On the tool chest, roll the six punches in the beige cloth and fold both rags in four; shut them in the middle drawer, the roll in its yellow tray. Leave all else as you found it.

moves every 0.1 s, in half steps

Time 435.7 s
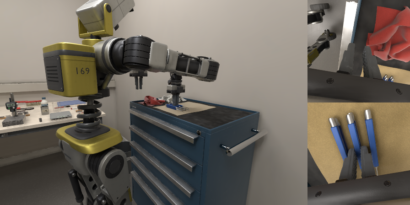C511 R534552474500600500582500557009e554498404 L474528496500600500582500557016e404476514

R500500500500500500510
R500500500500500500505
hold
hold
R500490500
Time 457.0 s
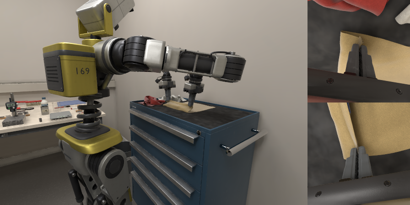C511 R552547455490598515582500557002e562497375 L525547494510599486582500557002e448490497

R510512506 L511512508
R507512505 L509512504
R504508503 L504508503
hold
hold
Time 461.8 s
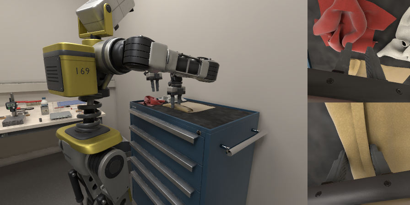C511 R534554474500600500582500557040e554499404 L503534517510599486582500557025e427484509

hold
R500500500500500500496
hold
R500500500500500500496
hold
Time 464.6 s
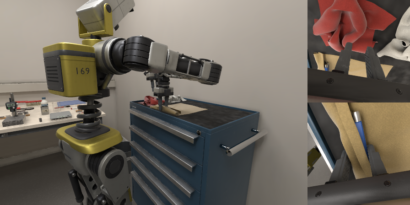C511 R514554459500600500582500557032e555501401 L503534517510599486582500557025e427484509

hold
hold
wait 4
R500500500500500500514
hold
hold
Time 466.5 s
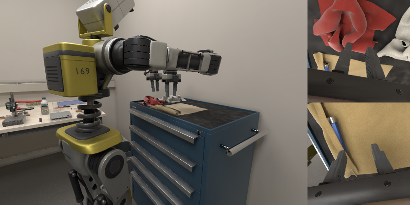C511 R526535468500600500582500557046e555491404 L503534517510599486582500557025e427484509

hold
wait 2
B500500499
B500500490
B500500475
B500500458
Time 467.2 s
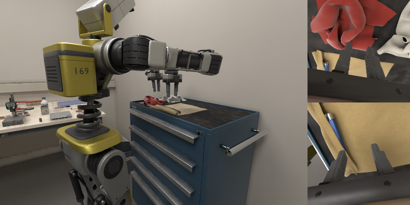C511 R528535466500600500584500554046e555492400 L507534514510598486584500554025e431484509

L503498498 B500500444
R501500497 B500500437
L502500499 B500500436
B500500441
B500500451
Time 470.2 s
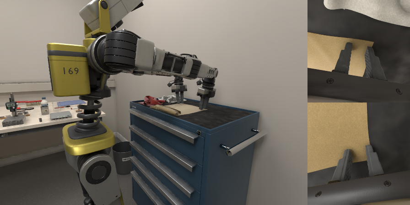C511 R575555468490598514582500557026e535495404 L548555508510598486583500556025e474494495

hold
R500504500500500500497 L500502500500500500497
R499504499
R500504497500500500497 L499502499500500500497
R499504499
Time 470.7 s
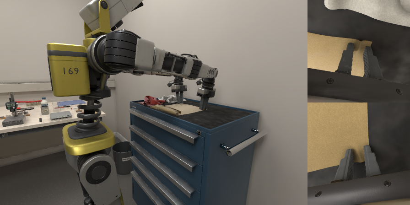C511 R574555468490598515582500557020e536496403 L548555508510598486583500556019e473494496

R499504499500502500497 L499502499500500500497
R497504497 L499502499
R499504496499500501497 L499502499500500500497
L499502499
R499504499500500500497 L497502500500500500497
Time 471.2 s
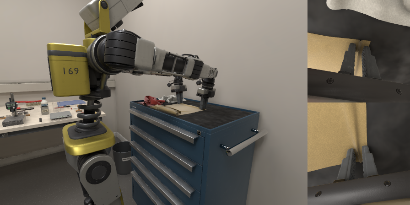C511 R574555467490598514583500556014e537496401 L547555507510598486583499556013e472494497

hold
R497504497500500500497 L499502499499500501497
hold
R499504499499500501497 L499502499500500500497
R499504499
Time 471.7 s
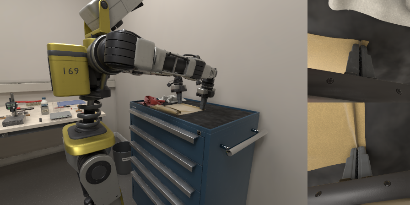C511 R573555467490598514582500557002e538496400 L547555507510598486583500556002e471494497

R497504497 L497502500
hold
L499502499
R499504499 L499502499500500500508
hold
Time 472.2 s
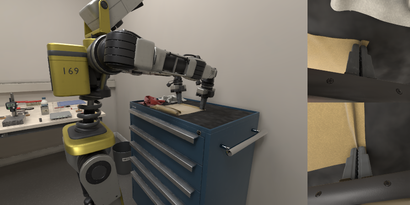C511 R573555467490598514582500557002e539497399 L546555507510598486583500556002e470494499

R499504499
hold
R499504499
hold
hold
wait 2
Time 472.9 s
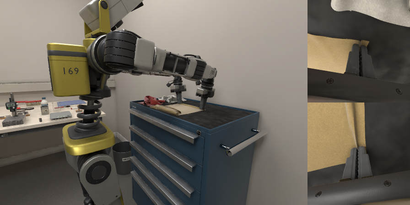C511 R573555467490598514582500557002e539497399 L546555507510598486583500556002e470494499

hold
R496490496 L496488496
R493472493 L490472493
R493452493 L490452493
R491442494 L490442493
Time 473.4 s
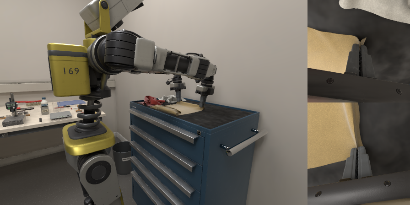C511 R572549466490598514582500557002e541495395 L544549505510598486583500556002e468491502

R489434492 L489434492
R481430488 L483430489
R474426483 L476426482
R470426479 L470424479
R464428474 L463428475
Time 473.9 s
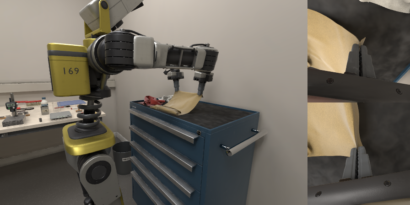C511 R566530462490598514583500557002e546487388 L539530502510598486583499556002e461482507

R458432471 L458434471
R453440468 L451440467
R448444464 L448444464
R444452460 L443452461
R440456459 L440458459
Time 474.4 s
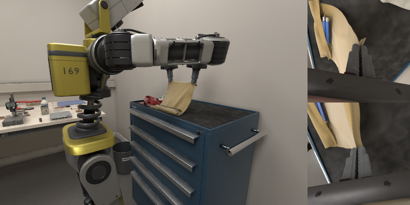C511 R553514453491598515583500557002e549482377 L526514493510598486583499556002e451475514

R437464459 L438464457
R434472456e506478459 L434472456
R433480455e506478453 L433480455
R431488453 L431488453
R431496453 L431496453
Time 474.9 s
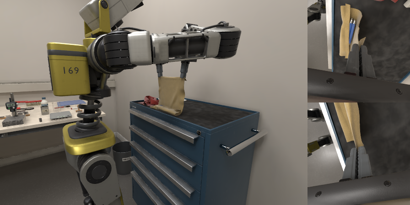C511 R535507441491598515583499556002e551478366 L508507480511598486583499556002e440472518

R436504457 L437502456
R460504472 L463504472e479494505
L487502490
hold
hold
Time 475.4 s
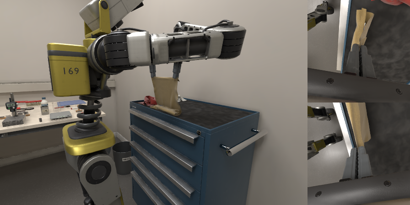C511 R527507435490598514583500556002e552479362 L499507474510598486583500556002e435472520

hold
hold
hold
hold
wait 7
R471504481496500504500 L471504481497500506500
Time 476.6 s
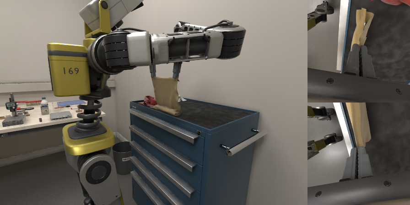C511 R526507435490598514582500557002e552479362 L499507474510598486583500556002e435472520

R443510461494498509500 L443512461493502510500
R433522455493498510500 L434522456492502511500
R437534456492498511500 L438534457492502511500
R443546461492498514500 L443546461492502511500
R448552464493498513500 L446552464492502511500
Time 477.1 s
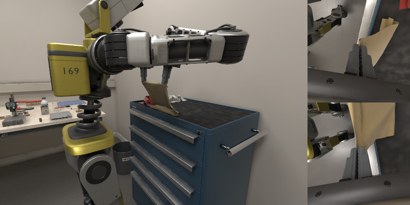C511 R511515424480598508581512557002e552483358 L483515464501598479583511555002e430476522

R451556467492496511500 L451558467492504514500
R457562470492496511500e498532490 L457562470492504511500
R464570474e498532487 L463568475496502507500e489526506
R468572478 L468572478
R476570482 L477570483
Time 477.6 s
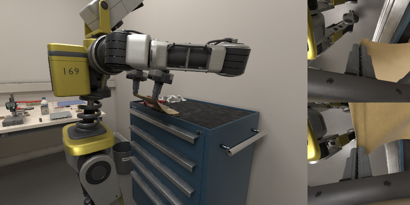C511 R499532416474596503579520558002e552492355 L472532456492596475583520552002e428483523

R483566489499500501500 L483566489
R490562493 L489560495
R493552496 L493552496
R497530497 L497532497
hold
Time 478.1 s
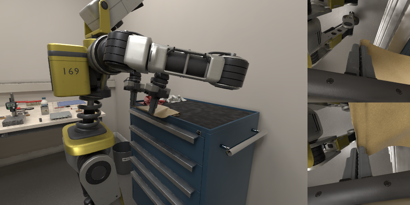C511 R497547414473596502579521558002e551501353 L470547454492596475583520552002e427491523

R500502500
R500500500
hold
hold
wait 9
R500504500 L500504500
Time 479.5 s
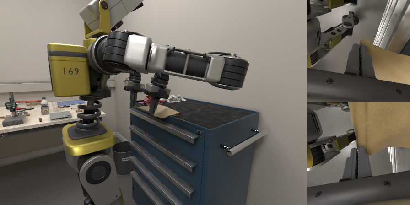C511 R497547414473596502579521558002e551501353 L470547454492596475583520552002e427491523

R507522504 L506522506
R513540510 L513540510
R519544512 L520544514
R520538514 L521538515
R514522508 L513522510
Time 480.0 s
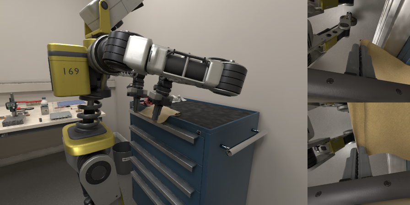C511 R501556417473596502579521558002e550505353 L474557457492596475583521552002e428495522

hold
L500500500
hold
hold
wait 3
R501500501500500500540 L500500500500500500533
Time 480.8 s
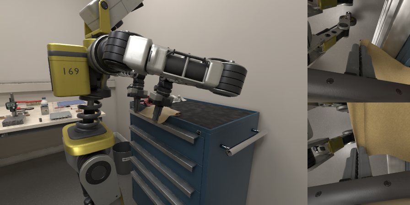C511 R501557417473596502579521558002e550505352 L474557457492596475583520552002e428496522

R501500501500500500540
R500500500500500500525
hold
hold
hold
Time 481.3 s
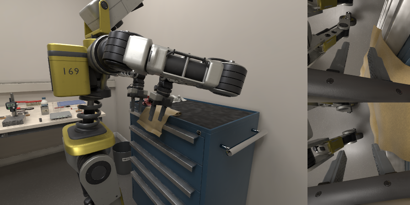C511 R501557417473596502579521558048e550505352 L474557457492596475583520552035e428496522

R499486499 L497484503
R494450497 L485448510e476470507
R497428509 L474426527e451456511
R508438538 L471430556e428460508
R520458566 L473444577e415472504
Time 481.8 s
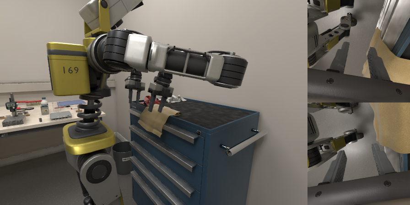C511 R501545420473596503579520558048e551499356 L469544463493597475583520552035e418488524

R524464576 L475448584499500501500e415482499
R524470576500500497500 L480454584503500500500e431484491
R525488577500500486500 L496470579513498498500e460486495
R527502579498502479500 L511482575521498495500
R528506580498502476500 L518486576523500494500
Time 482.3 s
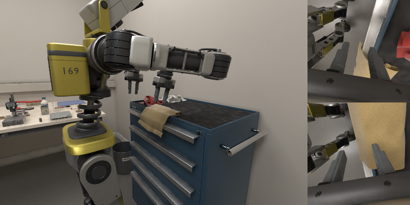C511 R508539441481598501580515558048e549494376 L466534485495598482583514554035e403484523

R527506579500502475500 L518486576524498493500
R525506580500502475500 L515486576525498494500
R522504566498502479500 L512488562521498495500
R513502535500500489500 L508494532
R504502510501500496500 L503498508
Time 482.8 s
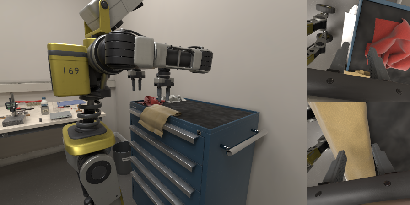C511 R514540459499600499583501556048e543490393 L470531502500600499582500557035e401483522

hold
L500500500
hold
hold
hold
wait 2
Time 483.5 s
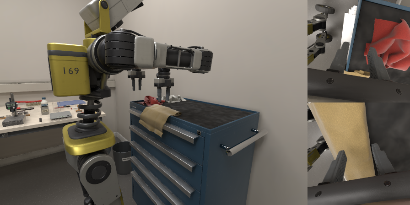C511 R514541459500600500583500556048e543490393 L470530502500600500582500557035e401483522

R500514500500500500507
R500526500
R501532501
R501532501
R500526500
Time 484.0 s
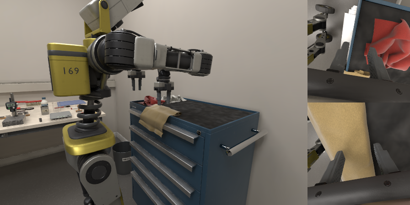C511 R514547459500600500583500556055e543493393 L470530502500600500582500557035e401483522

R500522500
R500520500
R500518500
R500518500
R500518500
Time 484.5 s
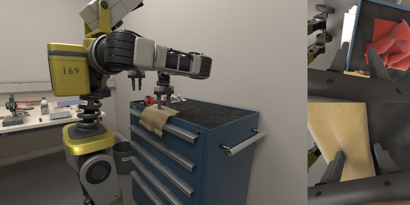C511 R514552459500600500583500556055e542496393 L470530502500600500582500557035e401483522

R500512500
hold
hold
hold
hold
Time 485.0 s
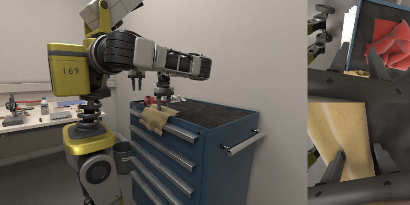C511 R514554459500600500583500556055e542496393 L470530502500600500582500557035e401483522

hold
hold
hold
R500500500500500500495
hold
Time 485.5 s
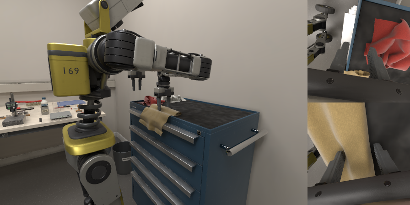C511 R514554459500600500583500556055e542496393 L470530502500600500582500557035e401483522

hold
R500500500500500500495
hold
R500500500500500500495
hold
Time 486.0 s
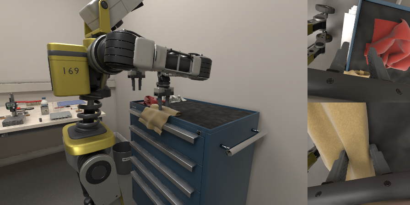C511 R514554459500600500583500556040e542496393 L470530502500600500582500557035e401483522

R500500500500500500495
hold
R501502501500500500495
hold
hold
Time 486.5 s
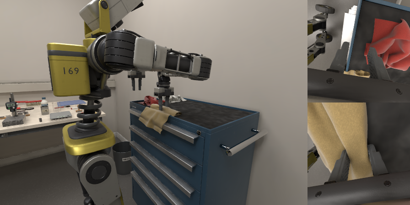C511 R514554459500600500583500556034e542496393 L470530502500600500582500557035e401483522

R500500500
R500500500501500499495
hold
hold
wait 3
R501492501500500500500
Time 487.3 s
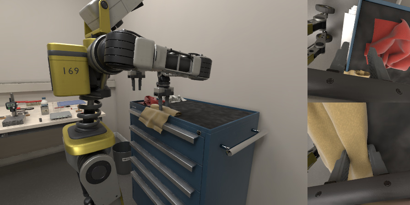C511 R514554459500600500583500556034e542496393 L470530502500600500582500557035e401483522

R501482501
R501474501
R499472501
R500474500
R501472501500500500505
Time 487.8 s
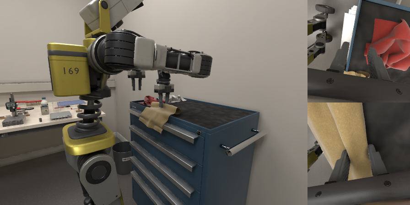C511 R515549459500600500583500556033e543494393 L470530502500600500582500557035e401483522

R510462507
R517450511
R521448512
R521450512
R521450512
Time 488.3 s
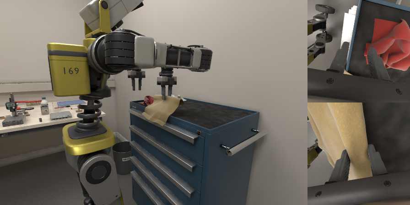C511 R519537462500600500583500556033e542488394 L470530502500600500582500557035e401483522

R520450514
R527454518
R536458523
R540460525
R539460523
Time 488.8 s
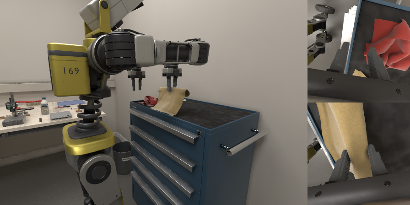C511 R527526467500600499583501556033e540481397 L470530502500600500582500557035e401483522

R539458523
R537460525
R541470526
R544480526
R544484526
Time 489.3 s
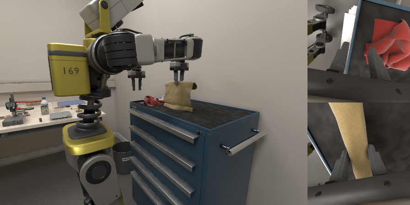C511 R539518474500600499583501556033e535476403 L470530502500600500582500557035e401483522

R540486525
R526490514
hold
R500496500
hold
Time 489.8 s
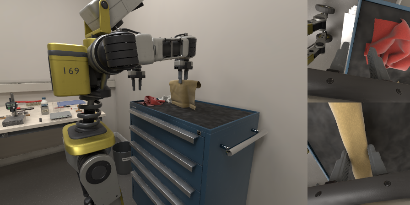C511 R544516477500600500583500556033e531475408 L470530502500600500582500557035e401483522

hold
hold
hold
hold
hold
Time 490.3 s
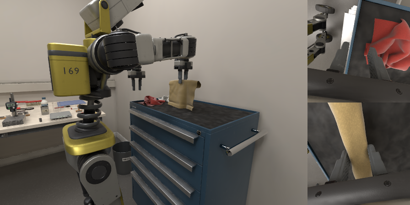C511 R544516477500600500583500556033e531475408 L470530502500600500582500557035e401483522

hold
hold
hold
hold
hold
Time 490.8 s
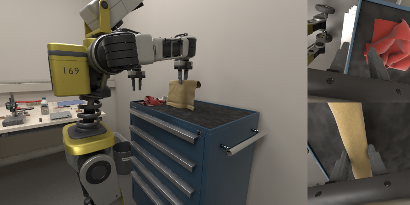C511 R544516477500600500583500556033e531475408 L470530502500600500582500557035e401483522

hold
hold
hold
hold
hold
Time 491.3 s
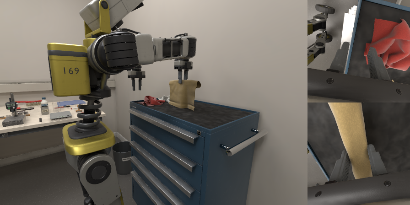C511 R544516477500600500583500556033e531475408 L470530502500600500582500557035e401483522

hold
hold
hold
hold
hold
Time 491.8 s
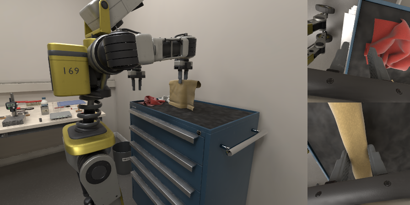C511 R544516477500600500583500556032e531475408 L470530502500600500582500557035e401483522

hold
hold
hold
hold
hold
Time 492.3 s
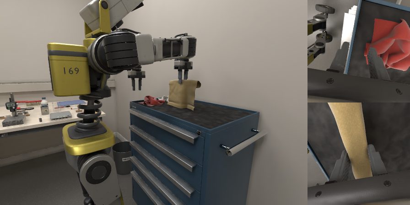C511 R544516477500600500583500556032e531475408 L470530502500600500582500557035e401483522

hold
hold
hold
hold
hold
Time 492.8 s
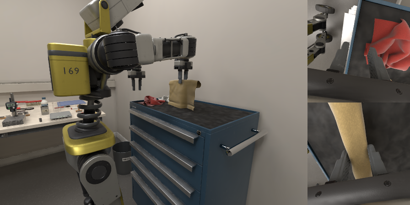C511 R544516477500600500583500556032e531475408 L470530502500600500582500557035e401483522

hold
hold
hold
hold
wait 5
R501484501
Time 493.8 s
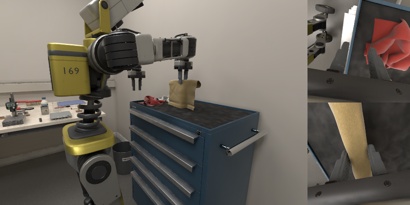C511 R544516477500600500583500556032e531475408 L470530502500600500582500557035e401483522

R501472501
R501464501
R500470500
R490492490
R476516482500500500505
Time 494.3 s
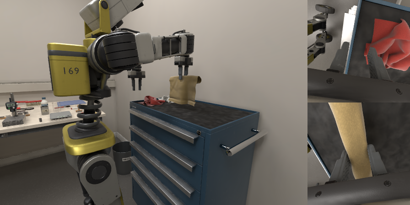C511 R544511477500600500583500556032e530472408 L470530502500600500582500557035e401483522

R468534475
R464540474
R468542478
R474540483
R479540485
